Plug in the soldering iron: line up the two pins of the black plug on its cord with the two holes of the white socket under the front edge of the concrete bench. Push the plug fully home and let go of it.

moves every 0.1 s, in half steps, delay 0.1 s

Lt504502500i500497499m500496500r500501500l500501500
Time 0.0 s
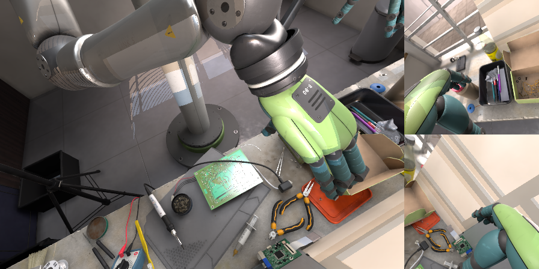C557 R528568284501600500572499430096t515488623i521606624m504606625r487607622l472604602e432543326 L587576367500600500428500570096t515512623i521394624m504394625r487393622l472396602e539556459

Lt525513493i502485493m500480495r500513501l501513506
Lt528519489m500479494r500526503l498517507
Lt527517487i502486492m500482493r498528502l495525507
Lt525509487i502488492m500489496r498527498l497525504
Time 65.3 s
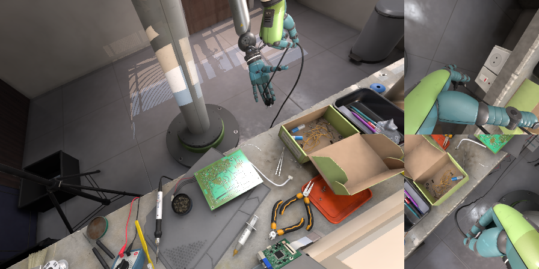C557 R555589380571568520451568445000t516542624i517551626m507545563r490543556l478542551e479514330 L544642385513503401473404493096t587514597i520390622m504347602r486364606l453385592e515559489

Li491490492r512505504
Li495488491r511505503
Li499483489
Li502480487
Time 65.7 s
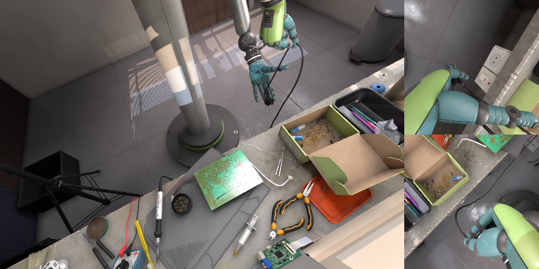C557 R555589380571567520452568445000t516542624i517551626m507545563r490543556l478542551e479514330 L545642385513504401473404493096t587514597i520384618m504347602r487357599l453385592e515559489

Li501488493
Li497497499m500501501
Li491508505m500503503r511503502
Li486512507m499504503r511501500
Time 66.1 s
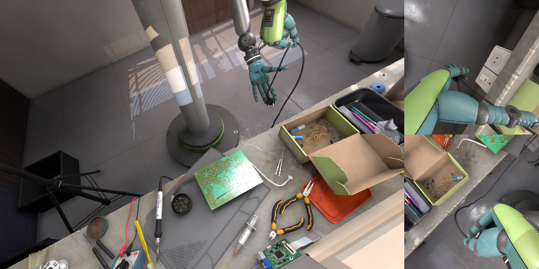C557 R555589380571567520452568445000t516542624i517551626m507545563r490543556l478542551e479514330 L544642385513504401473404493096t587514597i528375614m505346601r488358600l453385592e515559489

Li483512505m499503503r510500499
Li486510503m498501501r509499498
Li490501499m500498499r507500499
Li499489494m499498499r505500499
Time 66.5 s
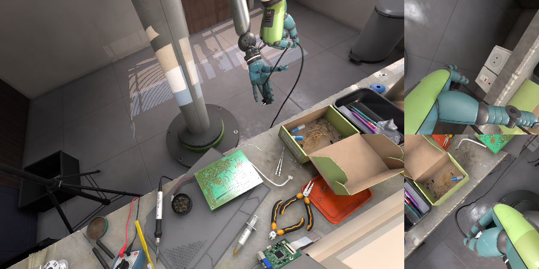C557 R555589380571567520452568445000t516542624i517551626m507545563r490543556l478542551e479514330 L544642385513504401473404493096t587514597i512392622m506349604r494357599l453385592e515559489

Li508487495
Li511491497m498500500r504499498
Li509497499
hold
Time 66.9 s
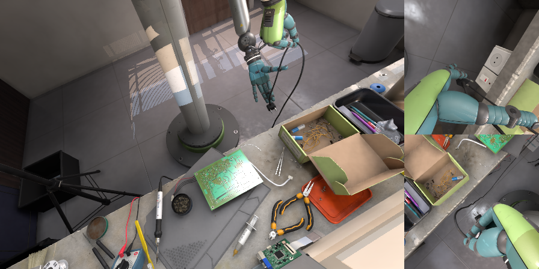C557 R555589380571567520452568445000t516542624i517551626m507545563r490543556l478542551e479514330 L544642385513504401473404493096t587514597i520380617m507346602r495357598l453385592e515559489

hold
hold
hold
hold
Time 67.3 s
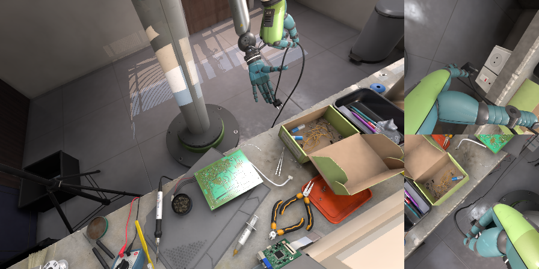C557 R555589380571567520452568445000t516542624i517551626m507545563r490543556l478542551e479514330 L544642385513504401473404493096t587514597i523380617m507346602r495356598l453385592e515559489

hold
hold
hold
hold
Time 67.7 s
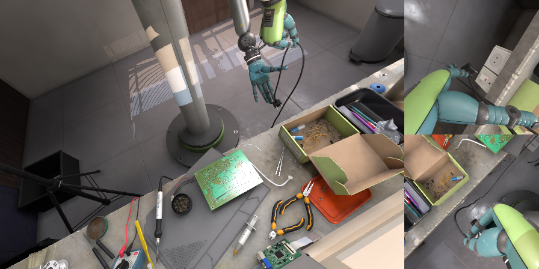C557 R555589380571567520452568445000t516542624i517551626m507545563r490543556l478542551e479514330 L544642385513504401473404493096t587514597i523380617m507346602r495356598l453385592e515559489

hold
hold
hold
hold
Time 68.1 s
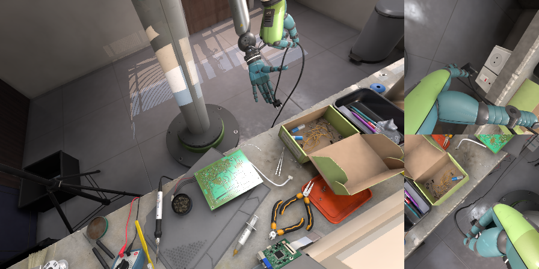C557 R555589380571567521452568445000t516542624i517551626m507545563r490543556l478542551e479514330 L544642385513504401473404493096t587514597i523380617m507346602r495356598l453385592e515559489

hold
hold
hold
hold
hold
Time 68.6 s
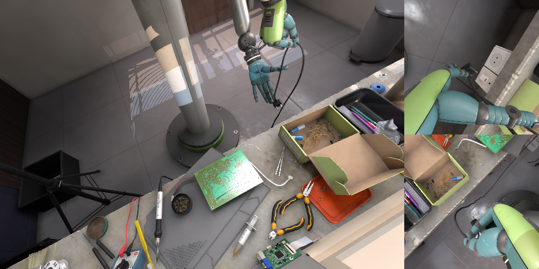C557 R555589380571567520452568445000t516542624i517551626m507545563r490543556l478542551e479514330 L544642385513504401473404493096t587514597i523380617m507346602r495356598l453385592e515559489

hold
hold
L500500503503498500500t502492502i503497498m498501501r498500500l500501501e458508498
L501502506506498499500t505450502i509491493m498507508r484509510l501505504e421512493
L498500506507498501500t492413494m498513513r485514513
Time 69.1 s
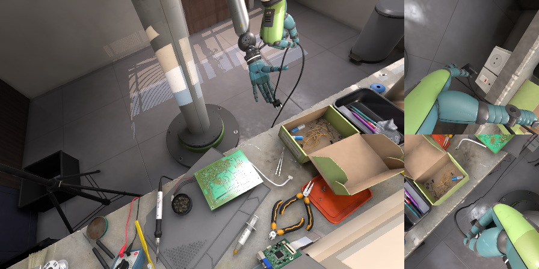C557 R555589380571567521452568445000t516542624i517551626m507545563r490543556l478542551e479514330 L544642385514505401473404492096t588510598i524379616m507347602r493357598l453386593e512559489

L499504517509496502500t478411487m499514512r488507507l501504503e385508468
L497510526512494502500t476442487m500505504r497506505e408502471
L500510526512494502500m500504503r499503502e436498475
L499508520509496502500e455498480
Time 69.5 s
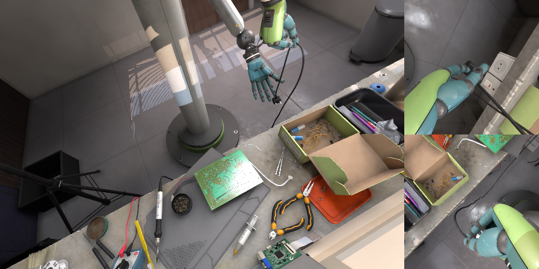C557 R555589380571567521452568445000t516542624i517551626m507545563r490543556l478542551e479514330 L544643389516512402474405484034t572416588i532375613m505359614r479368610l455390596e490561484

L499506514507496501500t499498498i499494496e471498485
L498506512t500499500i499492495e480498489
L498506509503498502500i499490494e486498492
L499504504503498502500t499500501i499488492e494500495
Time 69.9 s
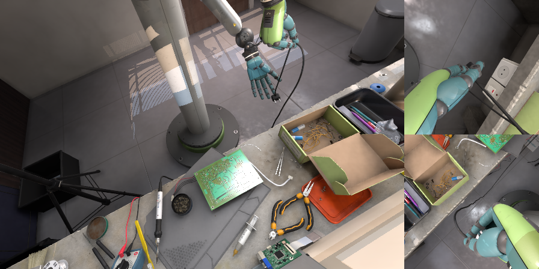C557 R555589380571567520452568445000t516542624i517551626m507545563r490543556l478542551e479514330 L544644392518516403474406479027t570412586i533379615m505362616r479370611l454391596e482561480

L500504503i498487491e498500499
Li498486490
Li497485489
Li497484488
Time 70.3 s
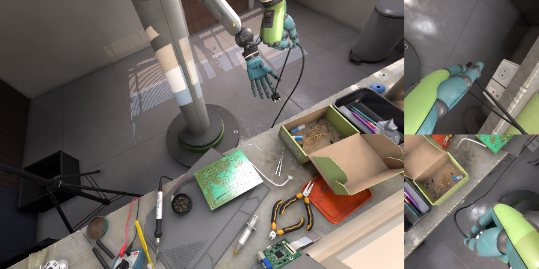C557 R555589380571567520452568445000t516542624i517552626m507545563r490543556l478542551e479514330 L544644392518518403474406478027t568412587i533378614m505362616r479370611l454391596e480560479

Li497483487
Li497483487
Li496483486
Li496483486
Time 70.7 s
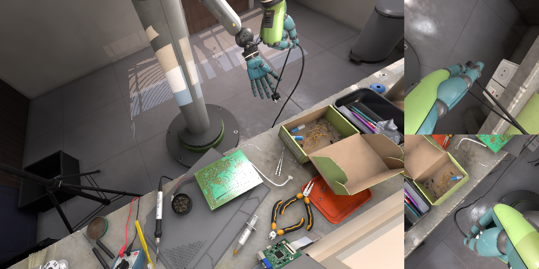C557 R555590380571567520452568445000t516543624i517552626m507545563r490543556l478542551e479514330 L545644392518517403474406478028t568412587i533375613m505362616r479370611l454391596e480560479

Li495483486
Li495483486
Li495482485
L493506499
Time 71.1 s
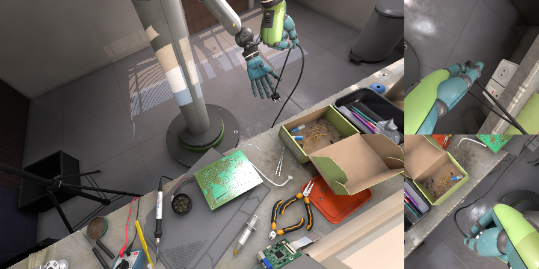C557 R555590381571567520451568445000t516543624i517552626m507545563r490543556l478542551e479514330 L545644392518517403473406478029t568412587i532374612m505362616r479370611l454391596e480560479

L489506494i496482485e501500498
L484504488i496483485e501500498
L481504479e499502494
L476502476e497502490
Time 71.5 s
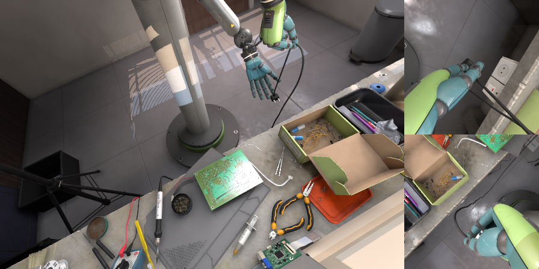C557 R555590381571568520451568445000t515543624i517552626m507545563r490543556l478542551e479514330 L543643389519518403473406478032t568412587i532369609m505362616r479370611l454391596e479560478

L474500472i495486486e494500488
L476498476e492500488
L481494479i495489488e491498493
L487494487i495493492e496498499
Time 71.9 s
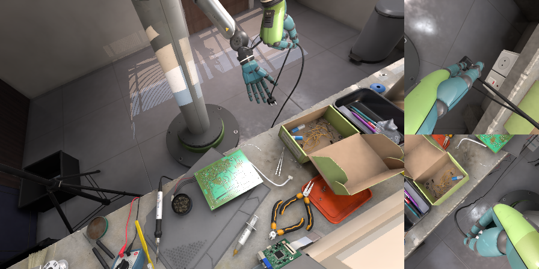C557 R555589380571567520452568445000t515543624i517552626m507545563r490543556l478542551e479514330 L538642384519518403473406477034t568412587i532363604m505362616r479370611l454391596e476560475

L491494493i495497496e499500504
L493492499i496499498e501498511
L496490505i497501500e505498517
L498490512i498502501e509498525
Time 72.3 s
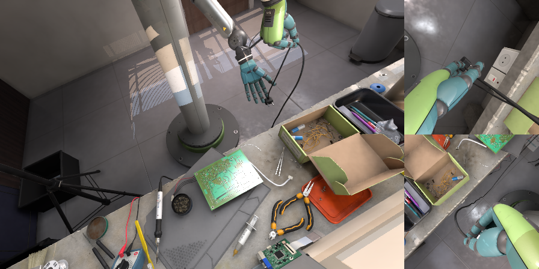C557 R556589380571567520452568445000t516543624i517552626m507545563r490543556l478542551e479514330 L537640383519519404474406477035t568412587i529363602m505362616r479370611l454391596e474560475

L501492518i499503503e514498531
L511498522497502500500i502505505
L519508521497504498500i504506506
L523514513498504496500i504505505
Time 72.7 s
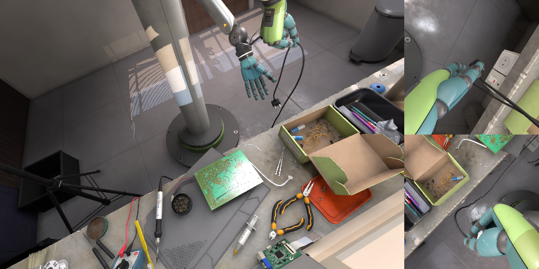C557 R555589380571567520452568445000t516543624i517552626m507545563r490543556l478542551e479514330 L538639387518518403475406478033t568412587i529367606m505362616r479370611l454391596e477559481

L524516509498504496500i502503503
L522514505497506498500
L518512504
L510506503498502499500
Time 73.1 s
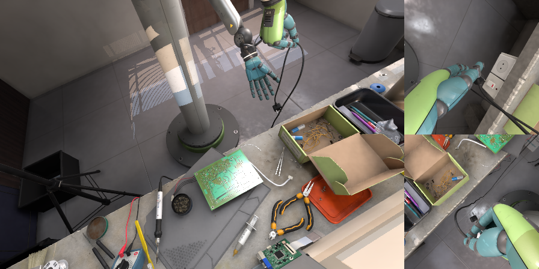C557 R555589380571567520452568445000t516543624i517552626m507545563r490543556l478542551e479514330 L543642389515515402472406481031t568412587i532371610m505362616r479370611l454391596e489560486

L502502501
hold
hold
L500500500
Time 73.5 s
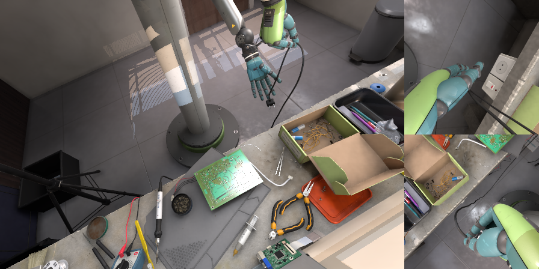C557 R555589380571567521452568445000t516543624i517552626m507545563r490543556l478542551e479514330 L543643390514515402471406482031t568412587i532371610m505362616r479370611l454391596e492560487

Lt507518507m499485485
Lt502522512
Lt509533515m499488488
Lt515557512
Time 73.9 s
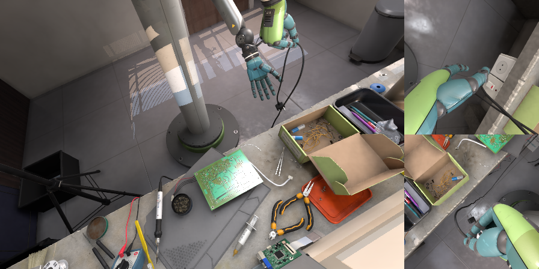C557 R555589380571567521452568445000t516543624i517552626m507545563r490543556l478542551e479514330 L543643390514515402471406482049t572425593i532371610m505351606r479370611l454391596e492560487

Lt513559507
Lt507553499
Lt501543492
hold
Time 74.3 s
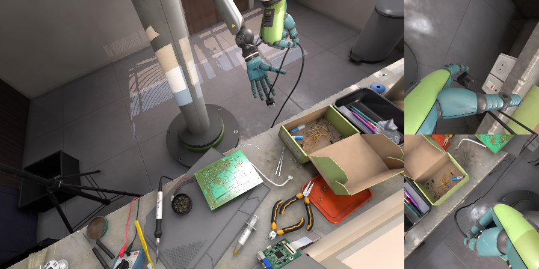C557 R555589380571567521452568445000t516543624i517552626m507545563r490543556l478542551e479514330 L543643390514515402471406482096t586493605i532371610m504347602r479370611l454391596e492560487

hold
hold
hold
hold
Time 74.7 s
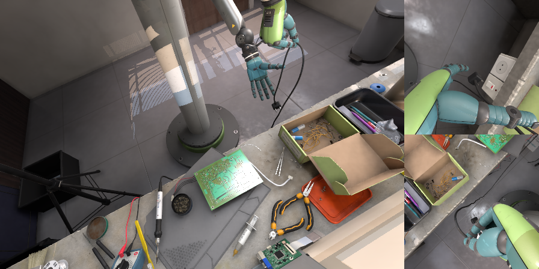C557 R555589380571567521452568445000t516543624i517552626m507545563r490543556l478542551e479514330 L543643390514515402471406482096t587514598i532371610m504347602r479370611l454391596e492560487

hold
hold
hold
hold
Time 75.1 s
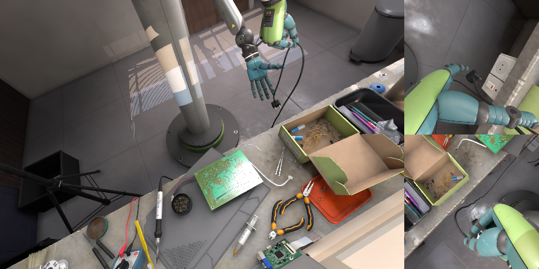C557 R555589380571567520452568445000t516543624i517552626m507545563r490543556l478542551e479514330 L543643390514515402471406482096t587514598i532371610m504347602r479370611l454391596e492560487

hold
hold
hold
hold
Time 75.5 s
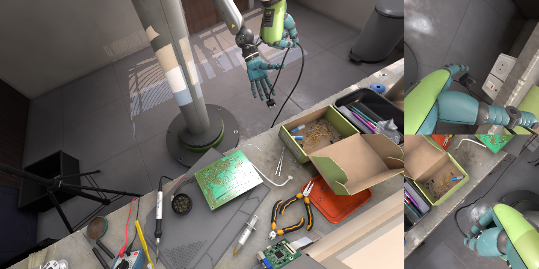C557 R555589380571567521452568445000t516543624i517552626m507545563r490543556l478542551e479514330 L543643390514515402471406482096t587514598i532371610m504347602r479370611l454391596e492560487

hold
hold
hold
hold
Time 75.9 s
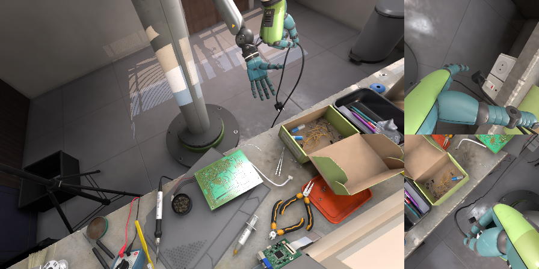C557 R555589380571567520452568445000t516543624i517552626m507545563r490543556l478542551e479514330 L543643390514515402471406482096t587514598i532371610m504347602r479370611l454391596e492560487

hold
hold
hold
hold
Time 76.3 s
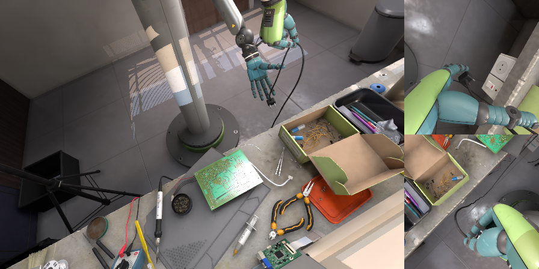C557 R555589380571567520452568445000t516543624i517552626m507545563r490543556l478542551e479514330 L543643390514515402471406482096t587514598i532371610m504347602r479370611l454391596e492560487

hold
hold
hold
hold
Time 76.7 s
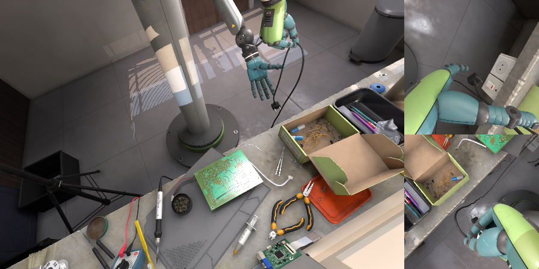C557 R555589380571567521452568445000t516543624i517552626m507545563r490543556l478542551e479514330 L543643390514515402471406482096t587515598i532371610m504347602r479370611l454391596e492560487

hold
hold
hold
hold
